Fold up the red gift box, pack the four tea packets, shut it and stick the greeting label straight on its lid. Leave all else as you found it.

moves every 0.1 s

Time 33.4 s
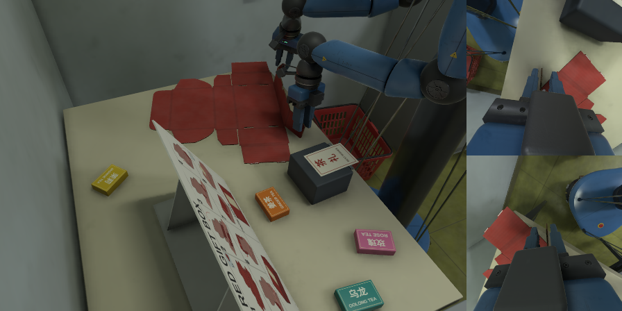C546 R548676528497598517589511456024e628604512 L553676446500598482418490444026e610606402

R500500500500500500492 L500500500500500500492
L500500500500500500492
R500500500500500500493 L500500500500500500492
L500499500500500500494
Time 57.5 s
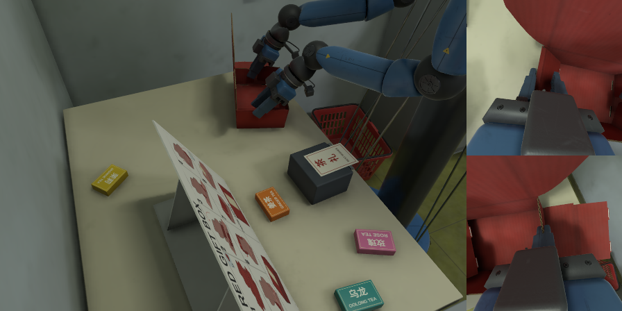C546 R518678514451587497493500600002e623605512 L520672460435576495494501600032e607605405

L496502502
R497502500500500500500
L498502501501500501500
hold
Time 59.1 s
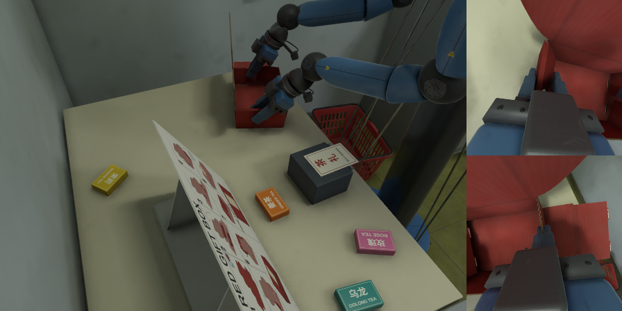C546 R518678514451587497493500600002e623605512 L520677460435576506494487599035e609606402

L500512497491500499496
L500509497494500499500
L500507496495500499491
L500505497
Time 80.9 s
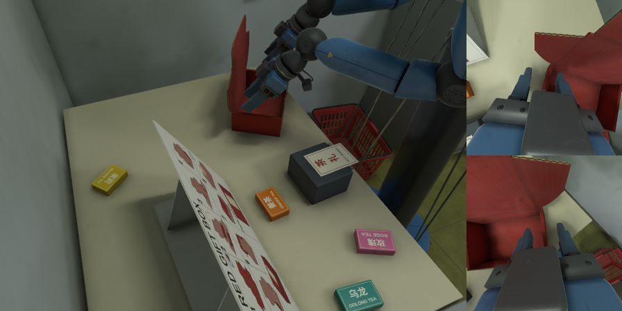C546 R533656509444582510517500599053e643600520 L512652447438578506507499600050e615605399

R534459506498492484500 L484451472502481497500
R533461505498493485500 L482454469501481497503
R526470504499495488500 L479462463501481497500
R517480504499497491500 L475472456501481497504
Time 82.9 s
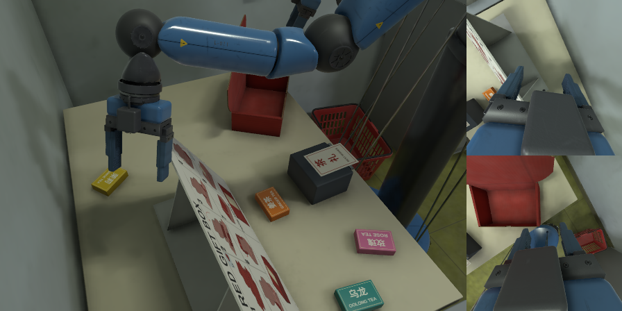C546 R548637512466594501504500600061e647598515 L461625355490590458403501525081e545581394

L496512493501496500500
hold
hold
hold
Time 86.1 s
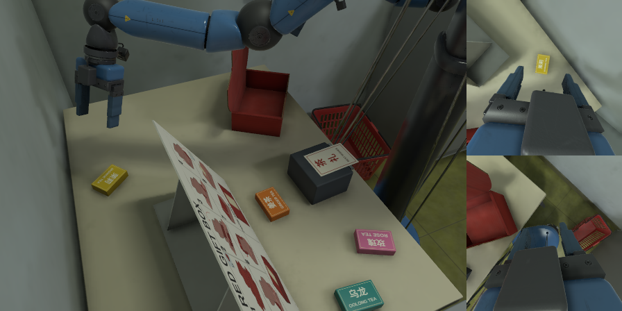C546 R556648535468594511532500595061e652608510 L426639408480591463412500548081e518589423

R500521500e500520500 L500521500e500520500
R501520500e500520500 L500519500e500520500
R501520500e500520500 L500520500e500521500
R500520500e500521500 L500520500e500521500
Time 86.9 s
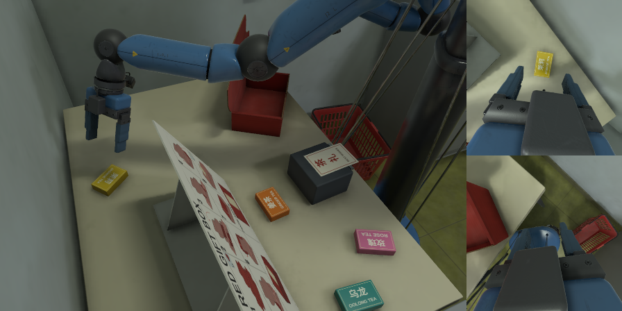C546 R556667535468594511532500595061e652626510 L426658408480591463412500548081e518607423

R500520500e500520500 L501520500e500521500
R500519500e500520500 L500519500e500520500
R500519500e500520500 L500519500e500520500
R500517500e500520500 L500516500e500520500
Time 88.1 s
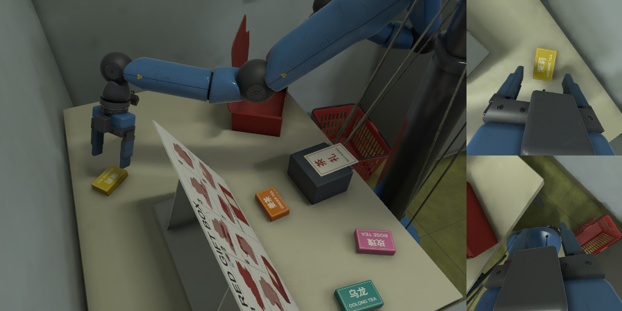C546 R557679535468594511532500595061e651640510 L426672408480591463412500548081e517620422

L494529490
L494528490500499501500
L496520492
L498512495
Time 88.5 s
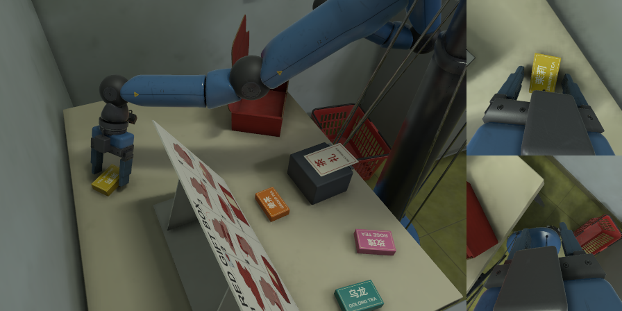C546 R556679535468594511532500595061e652640510 L424683404481591462411500546078e514617421

L499505498500501500497
hold
L500500500
L500500500500500500497
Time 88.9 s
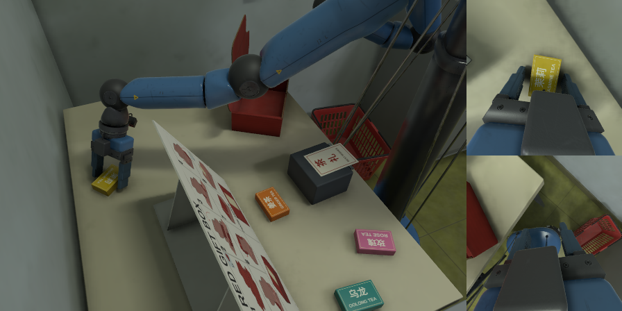C546 R557679535468594511532500595061e652640510 L423684403480591463412500547075e513616421

hold
L500500500500500500497
hold
L500500500500500500497
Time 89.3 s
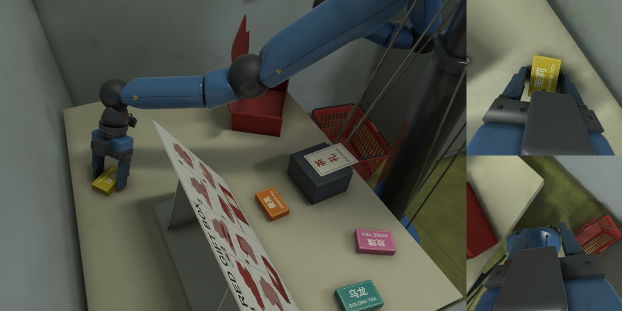C546 R557679535468594511532500595061e652640510 L423685403480591463412500547069e513616421

hold
L500500500500500500497
hold
L501499500500500500497
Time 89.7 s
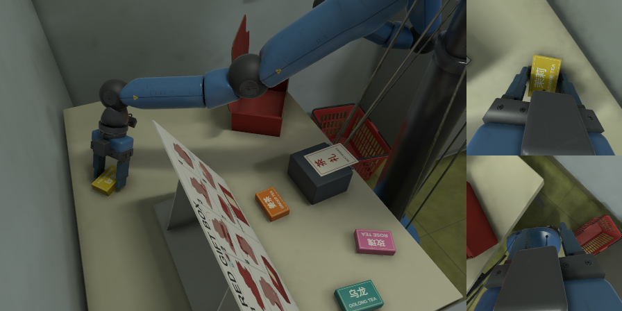C546 R557679535468594511532500595061e652640510 L423685403480591463412500547063e513616421

hold
L500500500500500500497
hold
L500500500500500500497
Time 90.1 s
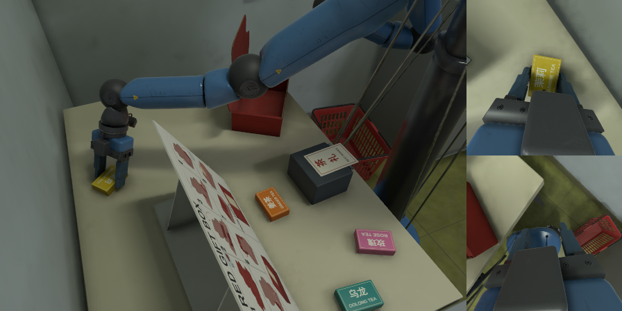C546 R557679535468594511532500595061e652640510 L423684403480591463412500547057e513616421

hold
L500500500500500500497
hold
L500499500500500500497
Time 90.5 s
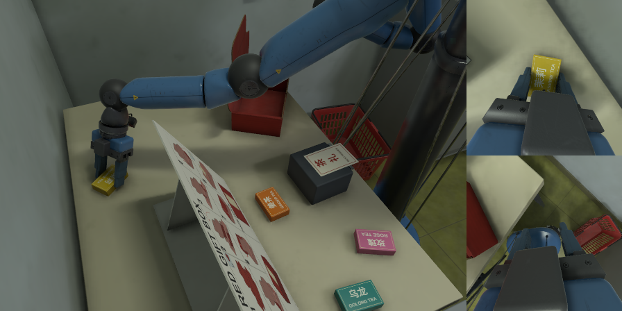C546 R557679535468594511532500595061e652640510 L423684403480591463412500547051e513616421

hold
hold
L501500500
hold
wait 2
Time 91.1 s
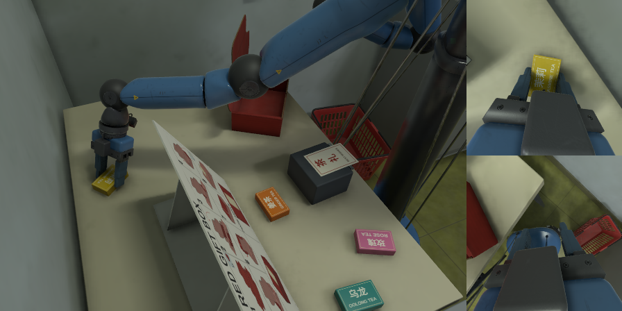C546 R557679535468594511532500595061e652640510 L423685403480591463412500547051e513616421

L500493500
L501486500500501500500
L508482502500509500500
L516481503500518500500
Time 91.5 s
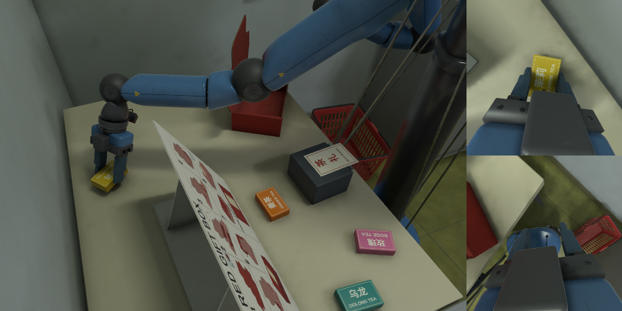C546 R556679535468594511532500595061e652640510 L424680404478591464415500552051e517620420

L525484505500526500500
L530489507500532500500
L535493508500534500500
L542493511500530500500
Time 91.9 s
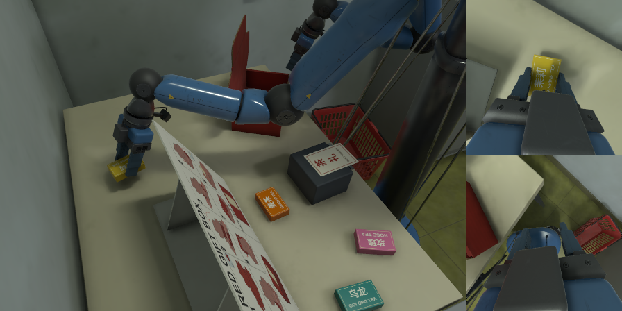C546 R557679535468594511532500595061e651640510 L437674406465591477446500584051e537636418

L549492513500524500500
L553492515500514500500
L555492516500505500500
L557492516500502499500
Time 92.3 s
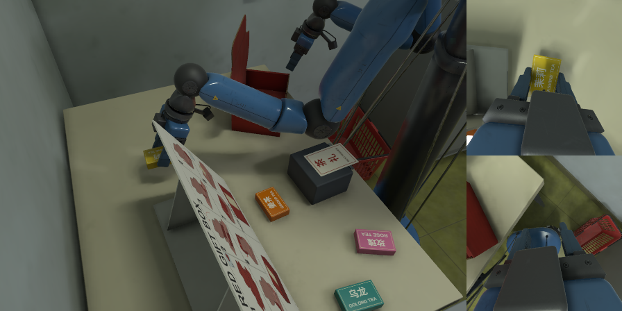C546 R557679535468594511533500595061e651640510 L460670413460590486467500594051e559645418

L557492516500502499500
L556492516
L556492516500501500500
L557492516
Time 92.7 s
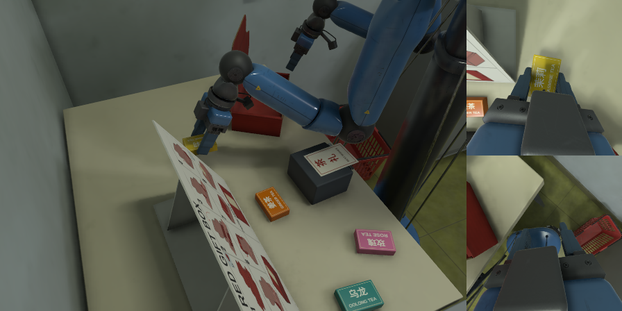C546 R557679535468594511533500595061e651640510 L485667419459590487469500595051e580648417

L556492517500501499500
L553492520500502499500
L548493526500503500500
L540493536500505500500
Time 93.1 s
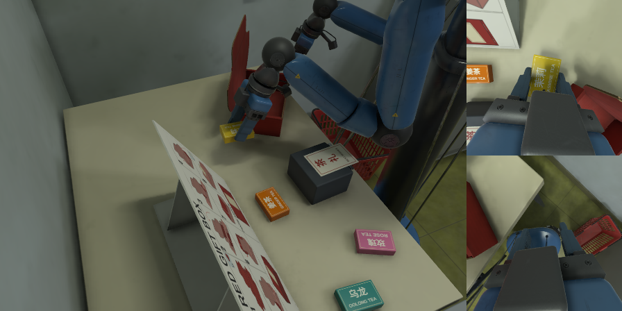C546 R557679535468594511532500595061e651640510 L508663429459590488473500596051e599646410

L533494545500507499500
L529494550500508499500
L526495552501510499500
L519500554501516499500
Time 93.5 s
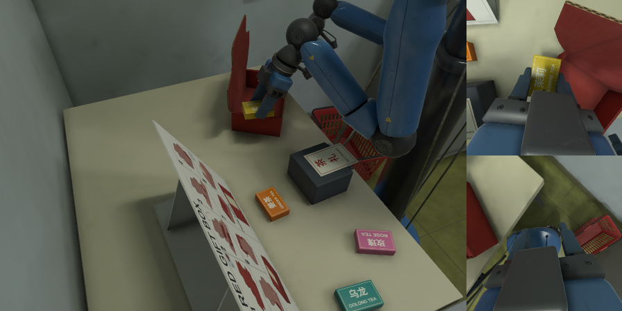C546 R557679535468594511533500595061e651640510 L521660449458590493485500599051e595646403

L511506553500523500500
L503509543501523500500
L499509531501520499500
L498505517501512499500
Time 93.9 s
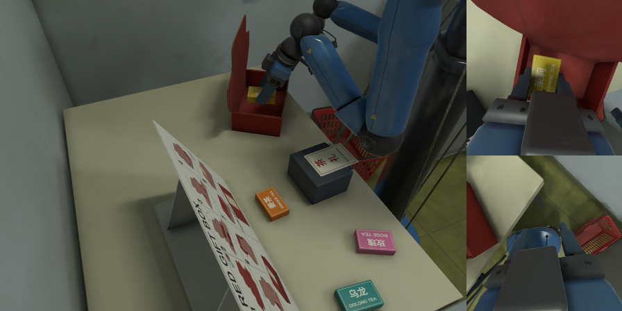C546 R557679535468594511532500595061e652640510 L524663466458591505513500599051e590647406

hold
hold
L500500500
L500502500
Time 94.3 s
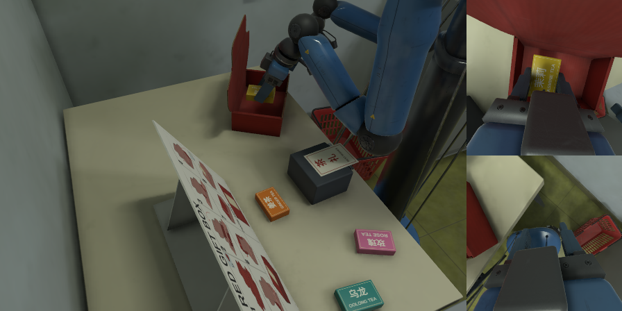C546 R557679535468594511532500595061e652640510 L524664469459591509520500598051e590647406

L500509500
L500518500
L501528501500500501500
L501534501500501501500
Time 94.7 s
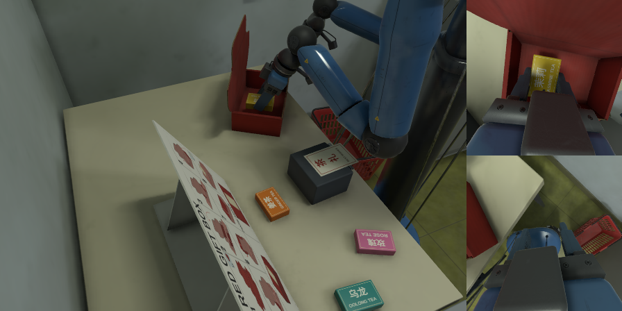C546 R557679535468594511532500595061e652640510 L524674469458591509520500598051e592646403

L501531500
L501524500
L501516500
L500508500500500500512
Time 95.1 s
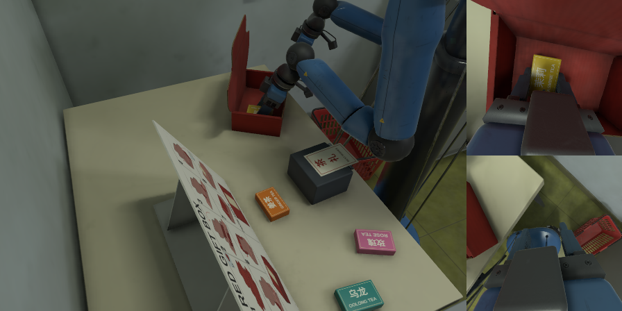C546 R557679535468594511532500595061e652640510 L524683469458591509521500598051e594645400

L500503500
hold
hold
hold
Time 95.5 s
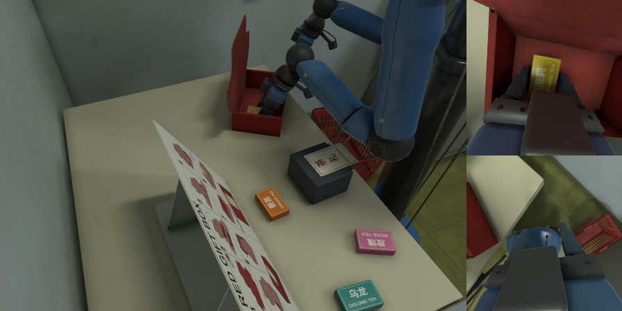C546 R557679535468594511532500595061e652640510 L524684469458591509521500598063e594645400

hold
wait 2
L500491500
L500481500
L500469500
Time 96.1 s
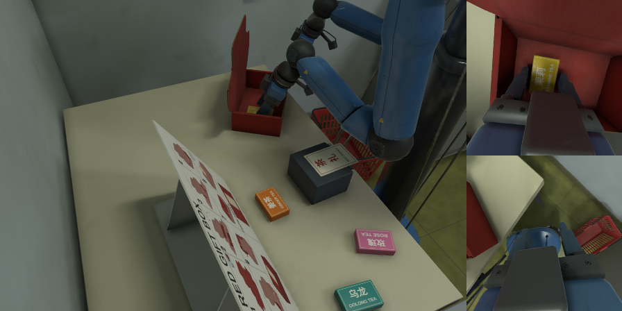C546 R557679535468594511532500595061e652640510 L524679469458590509521500598063e593645401

L500462500
L500467500
L500477500
L500488500
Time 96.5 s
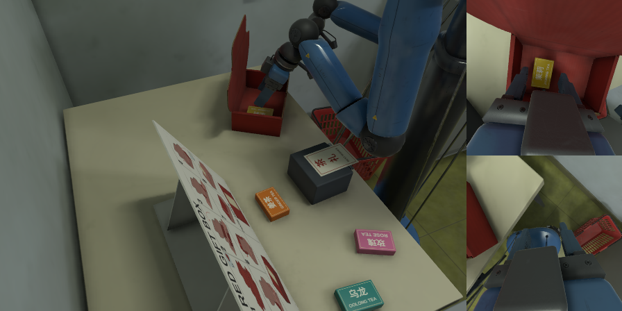C546 R557679535468594511532500595061e652640510 L524666469458590509521500598063e590646405

hold
hold
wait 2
R500499500
R500496500 L500497500
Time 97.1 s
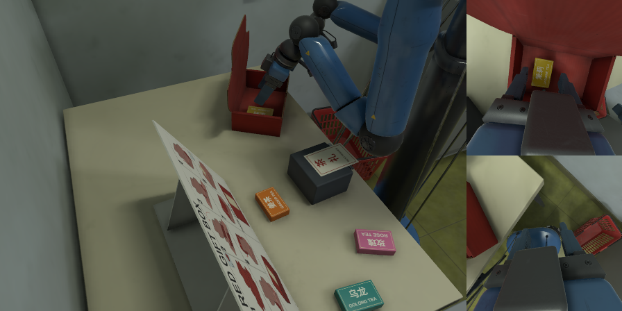C546 R557679535468594511532500595061e651640510 L524665469458591509521500598063e590647405

R500491500e500492500 L500491500e500492500
R500486500e500483500 L500485500e500483499
R500481500e500479500 L500480500e500479500
R501476500e499480500 L500476500e499480501
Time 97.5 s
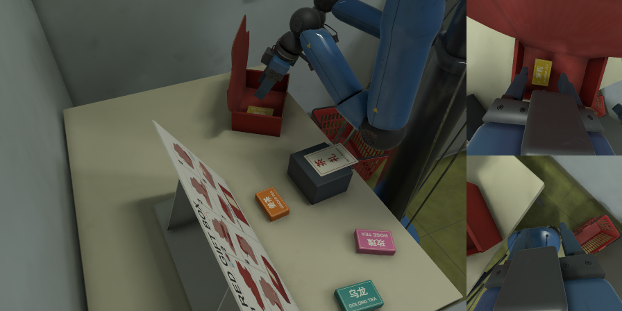C546 R557673535468594511532500595061e651635510 L524659469458591509521500598063e590641406

R500474500e499480500 L500474500e498480502
R500477500e499480500 L500477500e499480501
R500480500e500480500 L500480500e500480500
R500480500e500480500 L500481500e500480500
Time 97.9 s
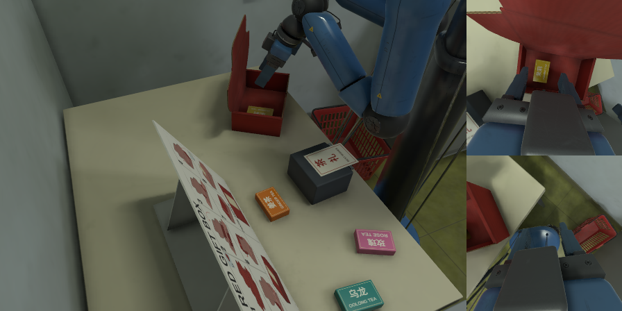C546 R557663535468594511532500595061e651626510 L524648469458591509521500598063e589632406

R500479500e500480500 L500480500e500480500
R500481500e500480500 L500481500e500480499
R500481500e500480500 L500481500e500480499
R500480500e500480500 L500480500e500480499
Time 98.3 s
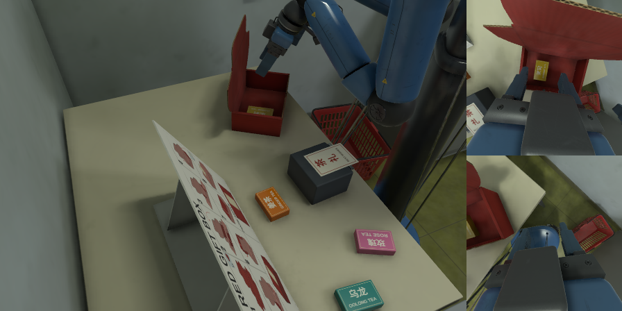C546 R557655535468594511532500595061e651617510 L524640469458591509521500598063e589623406

R500479500e500480500 L500479500e500480500
R500480500e500480500 L500480500e500480500
R500481500e500480500 L500481500e500480499
R500480500e500480500 L500480500e500480500
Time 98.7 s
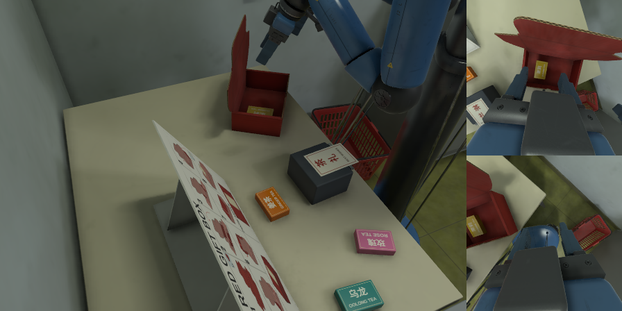C546 R557646535468594511532500595061e651608510 L524631469458591509521500598063e589614406

R500480500e500480500 L500480500e500480500
R500483500e501480500 L500482500e501480498
R500488500e502481500 L500488500e502481497
Re501489500 Le502489497
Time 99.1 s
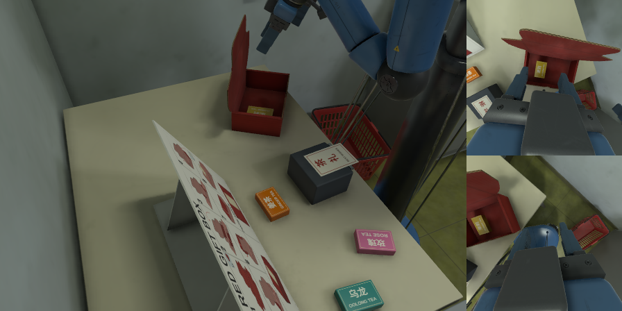C546 R557638535468594511533500595061e651599510 L524623469458591509521500598063e590605406

hold
L500499500
L500498500
hold
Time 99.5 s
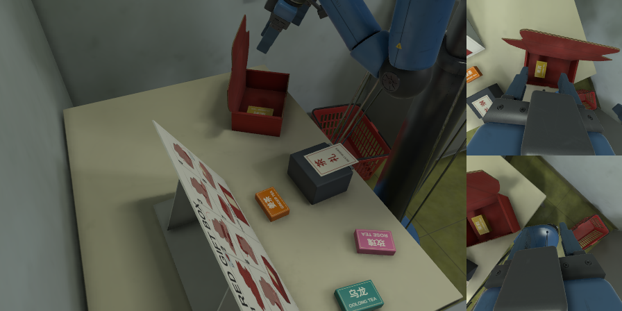C546 R557638535468594511532500595061e651598510 L524623469458591509521500598063e590605405

hold
B493500504
B479499513
R502498499 B463498523
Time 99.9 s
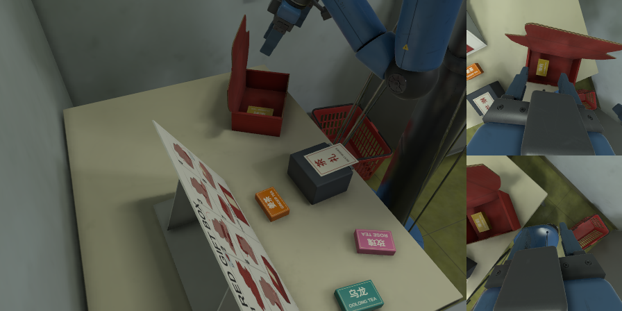C546 R558638533468594510530500595061e654598509 L527624466459591507518500598063e594605404

B453497529
B451497530
B458498527
B472499518
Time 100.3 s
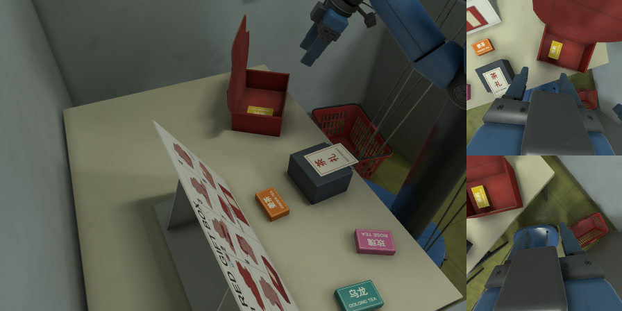C546 R576636521466594507522500598061e669598507 L551622451457590504510500600063e619605397

B489499508
hold
hold
hold
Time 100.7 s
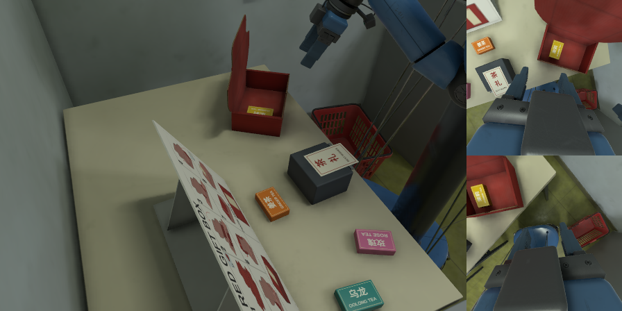C546 R572638522467594507521500598061e671598507 L548623452458591504509500600063e623605396

hold
hold
hold
hold
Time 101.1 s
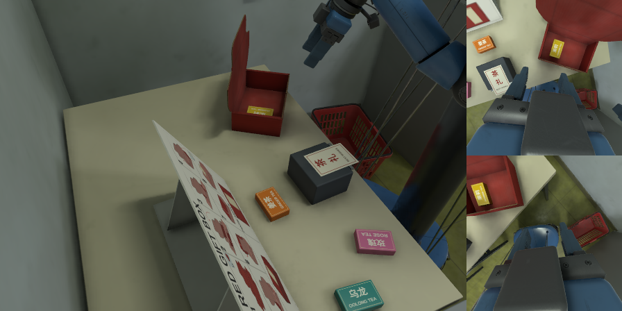C546 R575637521466594507521500598061e671598507 L551622451457590504509500600063e623605396

hold
hold
L496506492500504499500
L496512480499508499504
